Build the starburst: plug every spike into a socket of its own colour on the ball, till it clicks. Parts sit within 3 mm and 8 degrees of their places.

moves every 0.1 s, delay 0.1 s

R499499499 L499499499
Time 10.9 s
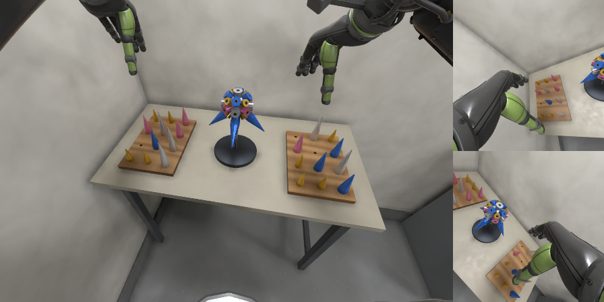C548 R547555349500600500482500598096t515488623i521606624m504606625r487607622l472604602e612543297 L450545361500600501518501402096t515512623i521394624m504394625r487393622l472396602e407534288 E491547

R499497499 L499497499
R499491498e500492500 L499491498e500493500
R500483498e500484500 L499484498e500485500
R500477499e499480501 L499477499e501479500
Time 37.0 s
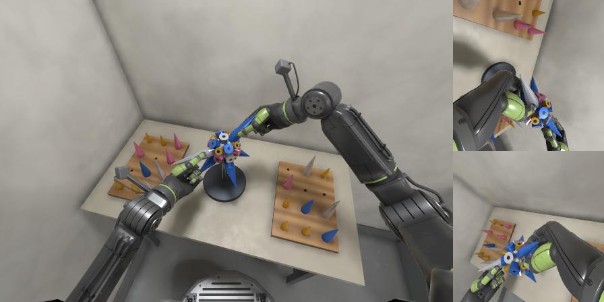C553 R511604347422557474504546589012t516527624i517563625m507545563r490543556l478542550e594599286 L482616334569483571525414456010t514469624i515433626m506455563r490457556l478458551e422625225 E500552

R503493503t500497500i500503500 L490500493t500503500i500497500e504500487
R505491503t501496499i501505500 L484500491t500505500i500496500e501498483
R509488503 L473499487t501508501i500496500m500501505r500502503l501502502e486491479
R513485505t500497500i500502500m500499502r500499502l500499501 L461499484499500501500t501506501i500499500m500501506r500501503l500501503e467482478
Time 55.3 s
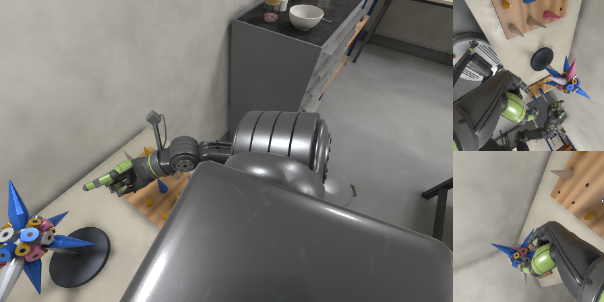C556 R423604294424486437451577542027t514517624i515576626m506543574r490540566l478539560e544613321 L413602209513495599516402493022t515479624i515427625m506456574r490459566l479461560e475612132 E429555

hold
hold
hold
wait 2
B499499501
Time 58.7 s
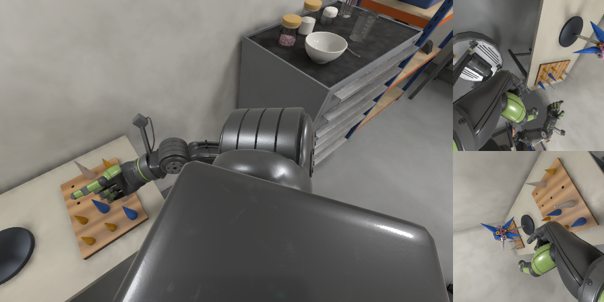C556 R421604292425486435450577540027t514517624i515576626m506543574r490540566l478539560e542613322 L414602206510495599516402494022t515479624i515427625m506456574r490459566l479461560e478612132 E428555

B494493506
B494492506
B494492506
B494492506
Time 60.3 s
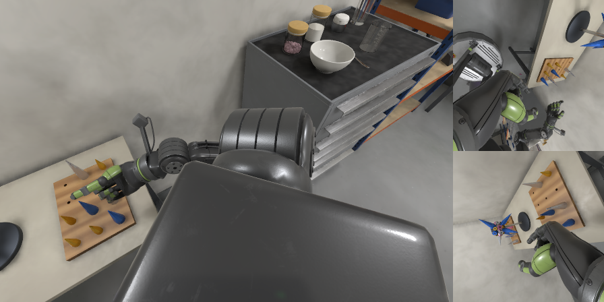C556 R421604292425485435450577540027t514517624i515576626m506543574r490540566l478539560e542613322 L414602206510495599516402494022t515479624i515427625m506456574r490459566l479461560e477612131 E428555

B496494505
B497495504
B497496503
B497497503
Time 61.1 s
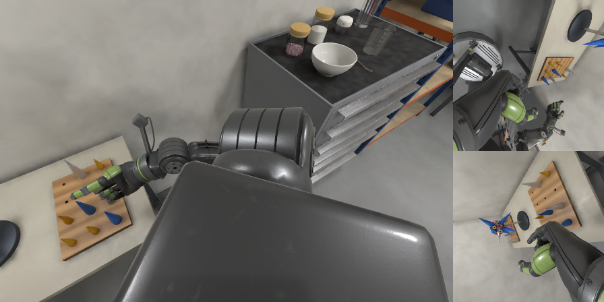C556 R421604292425485435450577540027t514517624i515576626m506543574r490540566l478539560e542613322 L414602206510495599516402494022t515479624i515427625m506456574r490459566l479461560e478612131 E428555

hold
hold
hold
hold
hold
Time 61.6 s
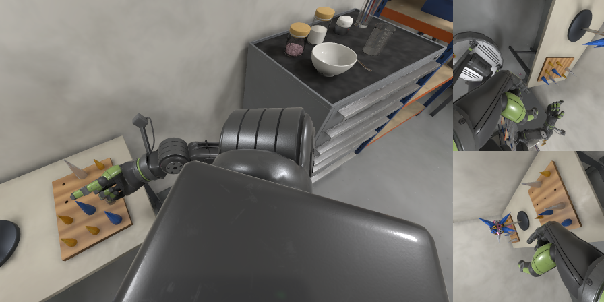C556 R421604292425486435450577540027t514517624i515576626m506543574r490540566l478539560e542613322 L414602206510495599516402494022t515479624i515427625m506456574r490459566l479461560e478612131 E428555

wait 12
B500500498
B500500493
B500500486
B500500479
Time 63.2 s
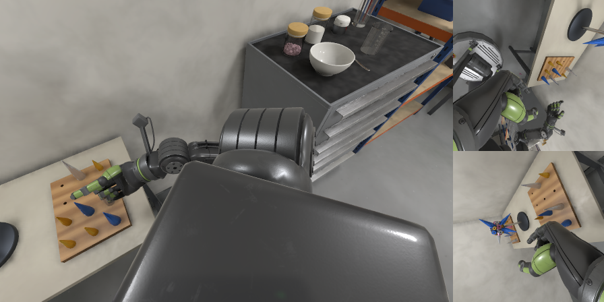C556 R421604292425486435450577540027t514517624i515576626m506543574r490540566l478539560e542613322 L414602206510495599516402494022t515479624i515427625m506456574r490459566l479461560e478612132 E428555

B500500472
B500500466
B500500460
B500500454
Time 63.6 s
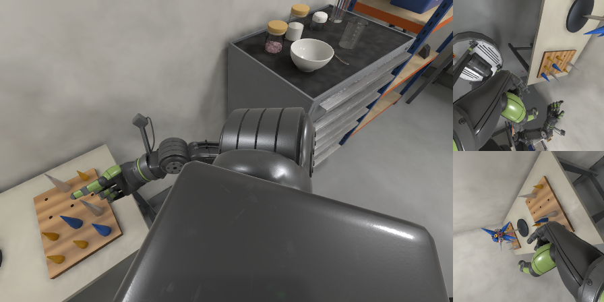C556 R421604292425486435450577540027t514517624i515576626m506543574r490540566l478539560e540613323 L414602206510495599516402494022t515479624i515427625m506456574r490459566l479461560e479612131 E428555

B500500448
B500500444
B500500439
B500500435
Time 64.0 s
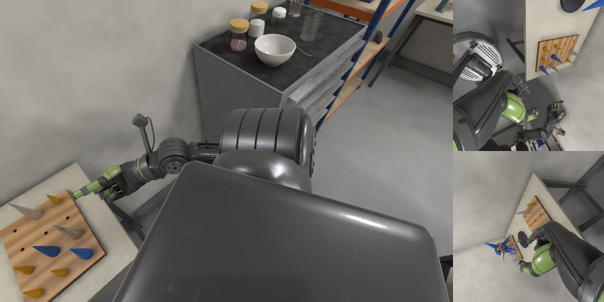C556 R421604292425486435450577540027t514517624i515576626m506543574r490540566l478539560e542613322 L414602206510495599516402494022t515479624i515427625m506456574r490459566l479461560e478612132 E428555

B500500431
B500500427
B500500423
B500500422
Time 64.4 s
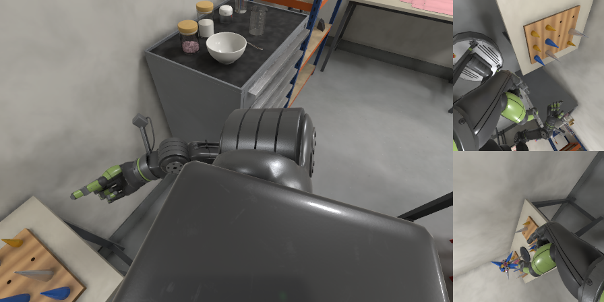C556 R421604292425486435450577540027t514517624i515576626m506543574r490540566l478539560e542613322 L414602206510495599516402494022t515479624i515427625m506456574r490459566l479461560e478612132 E428555

B500500420
B500500418
B500500417
B500500417
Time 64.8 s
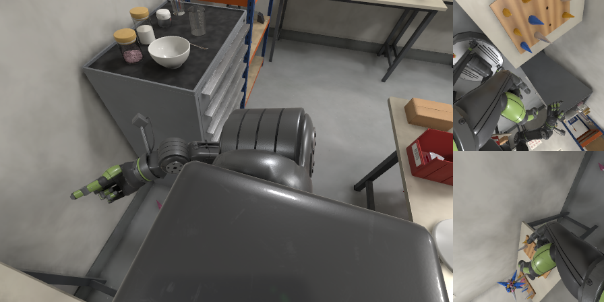C556 R421604292425486435450577540027t514517624i515576626m506543574r490540566l478539560e542613322 L414602206510495599516402494022t515479624i515427625m506456574r490459566l479461560e478612132 E428555

B500500418
B500500418
B500500419
B500500421
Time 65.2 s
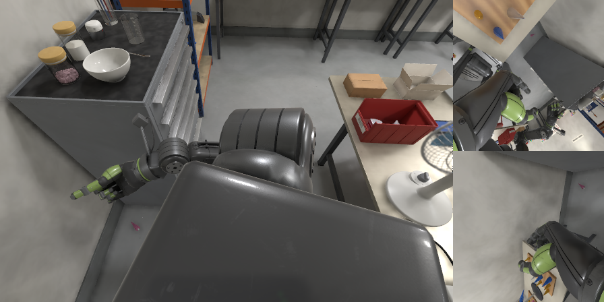C556 R421604292425486435450577540027t514517624i515576626m506543574r490540566l478539560e542613322 L414602206510495599516402494022t515479624i515427625m506456574r490459566l479461560e478612131 E428555

B500500424
B500500427
B500500430
B500500434
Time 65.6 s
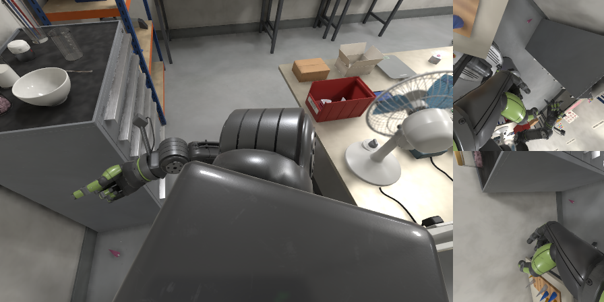C556 R421604292425486435450577540027t514517624i515576626m506543574r490540566l478539560e539613323 L414602206510495599516402494022t515479624i515427625m506456574r490459566l479461560e480612131 E428555

B500500438
B500500443
B500500448
B500500453
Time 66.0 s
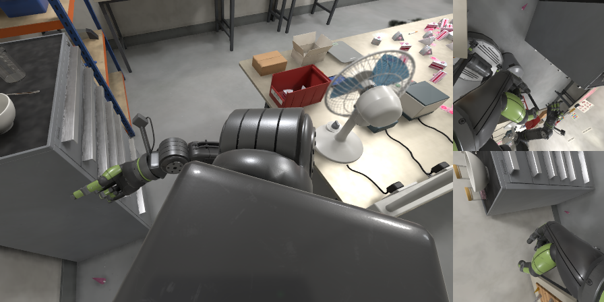C556 R421604292425486435450577540027t514517624i515576626m506543574r490540566l478539560e540613323 L414602206510495599516402494022t515479624i515427625m506456574r490459566l479461560e480612131 E428555

B500500459
B500500466
B500500472
B500500478
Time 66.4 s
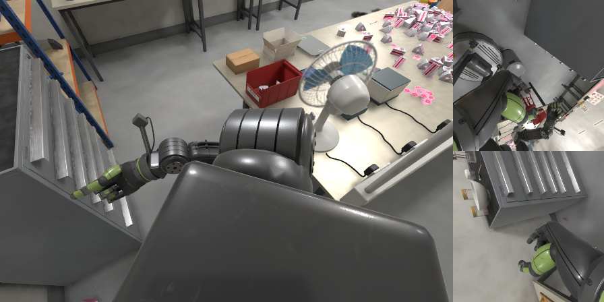C556 R421604292425486435450577540027t514517624i515576626m506543574r490540566l478539560e542613322 L414602206510495599516402494022t515479624i515427625m506456574r490459566l479461560e478612131 E428555

B500500484
B500500492
hold
hold
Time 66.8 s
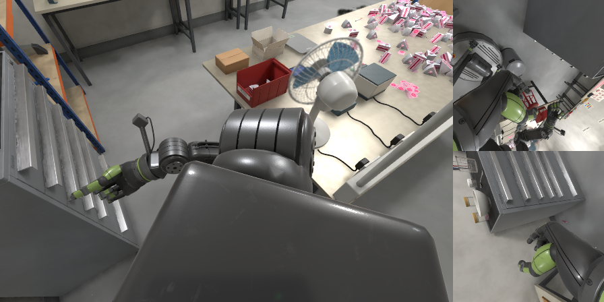C556 R421604292425486435450577540027t514517624i515576626m506543574r490540566l478539560e542613322 L414602206510495599516402494022t515479624i515427625m506456574r490459566l479461560e478612131 E428555

hold
E511501
E535504
E566508
E598513
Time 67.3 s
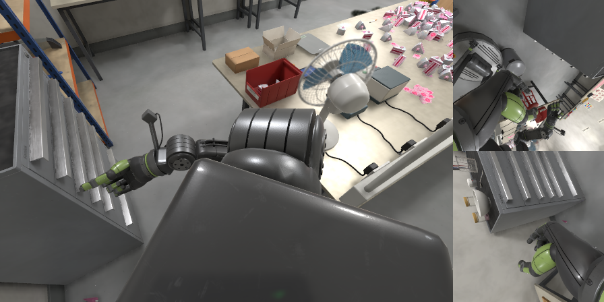C556 R430604302418486445456577546027t514517624i515576626m506543574r490540566l478539560e553613317 L411602218523495597515402492022t515479624i515427625m506456574r490459566l479461560e466612136 E435556

E624516
E642518
E648518
E644518
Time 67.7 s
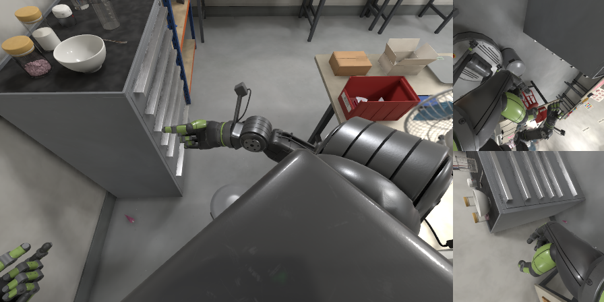C561 R481602332401486499488577563027t514517624i515576626m506543574r490540566l478539560e592611276 L420600271572495569508402485022t515479624i515427625m506456574r490459566l479461560e420611173 E468560

E629516
E604513
E571509
hold
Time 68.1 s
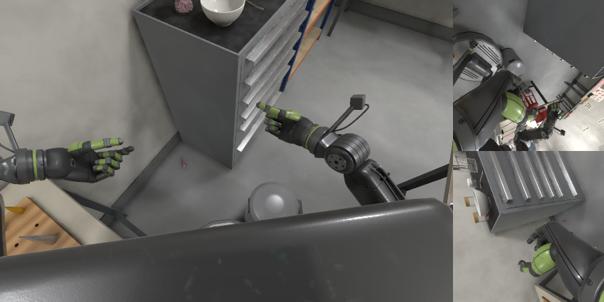C564 R531601331413486546520577561027t514517624i515576626m506543574r490540566l478539560e603610229 L448599307596495526500402482022t515479624i515427625m506456574r490459566l479461560e402610220 E497564

hold
hold
hold
hold
hold
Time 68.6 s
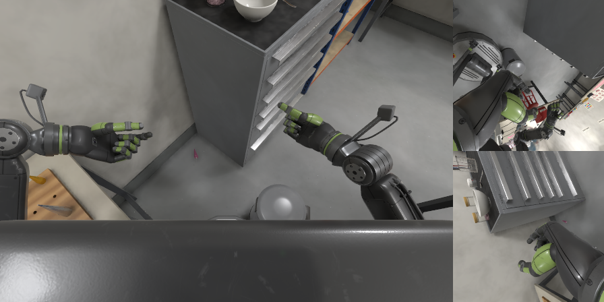C565 R537601329415486551523577560027t514517624i515576626m506543574r490540566l478539560e602610224 L453599310598495521499402482022t515479624i515427625m506456574r490459566l479461560e401610226 E500564

hold
B500500501
B498501507
B496503517
B494504528
B492506537
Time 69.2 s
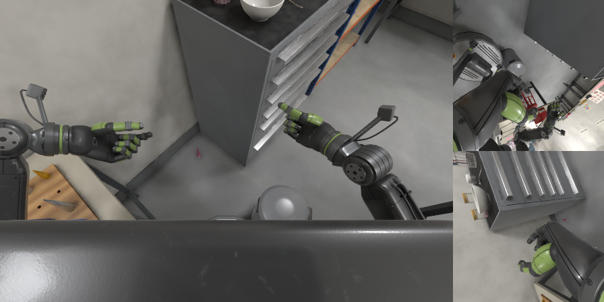C565 R536601329415486551523577560027t514517624i515576626m506543574r490540566l478539560e602610223 L453599310598495521499402483022t515479624i515427625m506456574r490459566l479461560e401610226 E500564

B490507545
B488508552
B486509559
B485509566
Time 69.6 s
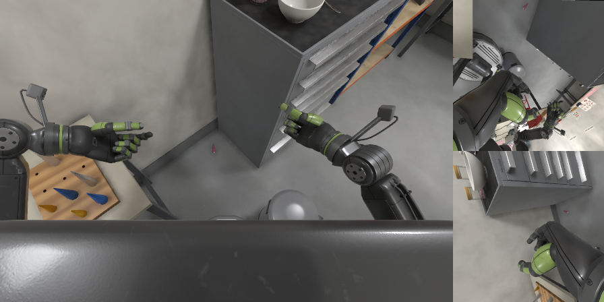C565 R537601329415486551523577560027t514517624i515576626m506543574r490540566l478539560e603610222 L453599310598495521499402483022t515479624i515427625m506456574r490459566l479461560e402610229 E500564

B484510571
B483511575
B482511577
B482511579
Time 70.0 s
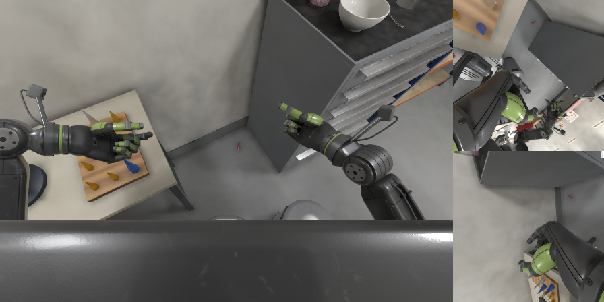C565 R536601329415486551523577560027t514517624i515576626m506543574r490540566l478539560e603610221 L453599310598495521499402483022t515479624i515427625m506456574r490459566l479461560e402610230 E500564

B482511579
B482511579
B482511577
B483511573
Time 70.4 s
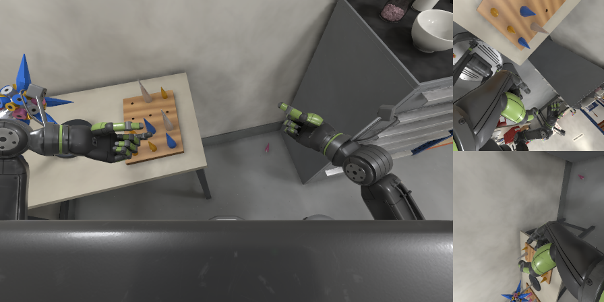C565 R537601329415486551523577560027t514517624i515576626m506543574r490540566l478539560e602610224 L453599310598495521499402483022t515479624i515427625m506456574r490459566l479461560e401610226 E500564

B484510569
B486509563
B487508557
B489507550
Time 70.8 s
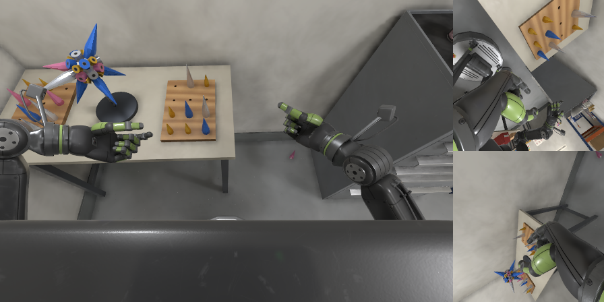C565 R537601329415486551523577560027t514517624i515576626m506543574r490540566l478539560e603610223 L453599310598495521499402482022t515479624i515427625m506456574r490459566l479461560e402610229 E500564

B491506542
B493505533
B494504524
B496503515
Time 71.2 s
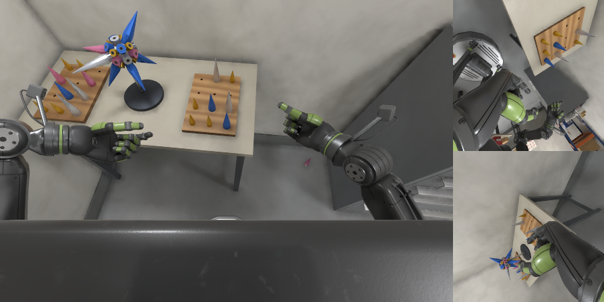C565 R537601329415486551523577560027t514517624i515576626m506543574r490540566l478539560e602610224 L453599310598495521499402482022t515479624i515427625m506456574r490459566l479461560e401610226 E500564

hold
hold
hold
hold
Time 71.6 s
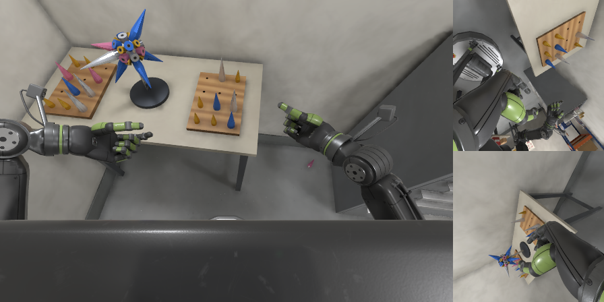C565 R537601329415486551523577560027t514517624i515576626m506543574r490540566l478539560e602610224 L453599310598495521499402483022t515479624i515427625m506456574r490459566l479461560e401610226 E500564

hold
hold
Rt501501501i500501500
Rt519510501i501513500m499500508r500500502
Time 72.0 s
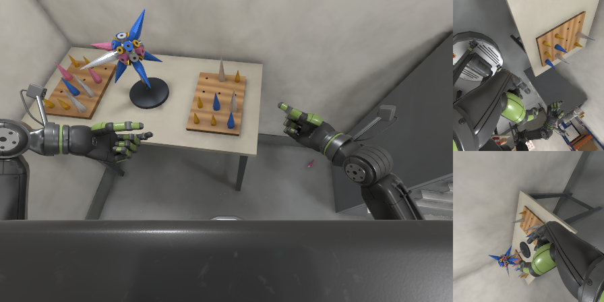C565 R537601329415486551523577560027t514517624i515576626m506543574r490540566l478539560e602610224 L453599310598495521499402482022t515479624i515427625m506456574r490459566l479461560e401610226 E500564

Rt544530492i503531496m498514534r500499518l500499507
Rt552551475i506554481m497559550r496527549l496510532
Rt533564459i508549476m498602523r493580545l486548543
Rt498561456i509534477m500591496r493599514l479578521
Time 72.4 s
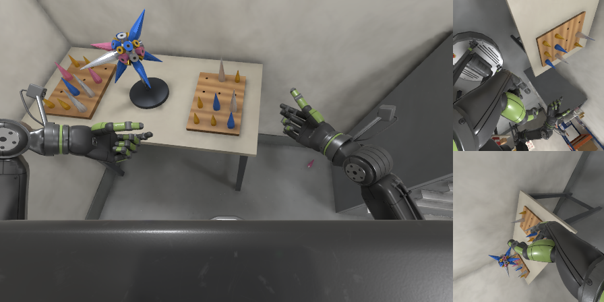C565 R537601329415486551523577560033t571565603i520627611m503598627r486566616l475549593e602610224 L453599310598495521499402482022t515479624i515427625m506456574r490459566l479461560e401610226 E500564

Rt490537471l483569497
Rt487519485i504507493l494540481
Rt494505497m500507493r500509492l501513489
R502501501499500500500t495502501r500505495l502506494 L500500500
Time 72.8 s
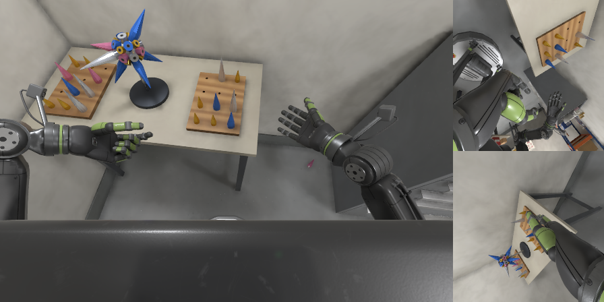C565 R537601329415486551523577560028t559603573i527643597m504649606r483640602l459620588e602610224 L453599310598495521499402482022t515479624i515427625m506456574r490459566l479461560e401610226 E500564

R507507506496499502500t497501501m500504496r500504496 L497503499
R514516512491498505500r500503497 L493506498
R523526519486498507500r500502498 L490510496
R531533523482497509500t501500500 L486514495
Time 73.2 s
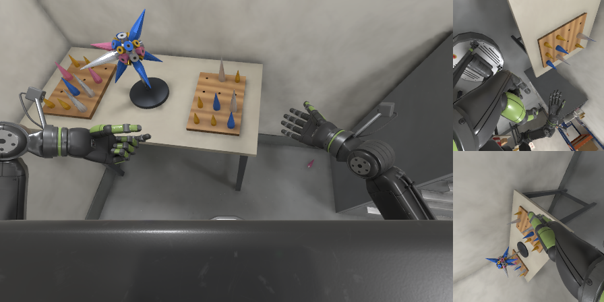C565 R542608334415487551517585550029t556604574i527643597m504653602r482644598l461623585e609605229 L450602309598495521499402482022t515479624i515427625m506456574r490459566l479461560e402609223 E500564

R535539524481496509500 L482518494
R536542519483494506500t499500500e514488524 L479520493
R533544502490490500500t497501500e503497509 L479521493
R527545483498487494500t496501500 L479520493
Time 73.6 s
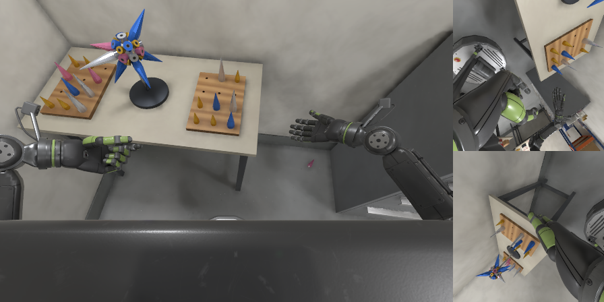C565 R556624342412491547506595530030t557603574i527643597m504653602r483645597l461623585e616599237 L442610306598495521499402483022t515479624i515427625m506456574r490459566l479461560e402609218 E500564

R520542468506486489500t499501500 L482517493
R516538459512484486500 L486513494
R512535455515484485500 L491509496
R509532455515484484500 L495505498
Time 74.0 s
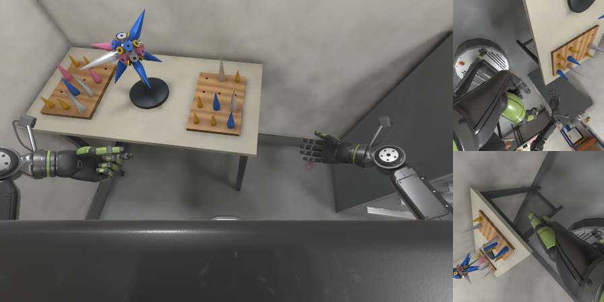C565 R565645324403505523515588546029t555604574i527644597m504653602r483645597l461623585e615600228 L435617304598495521499402482022t515479624i515427625m506456574r490459566l479461560e403608214 E500564

R508531455515484484500 L498502500
R508530455516483484500
R508530454516483484500
R507530455516483484500
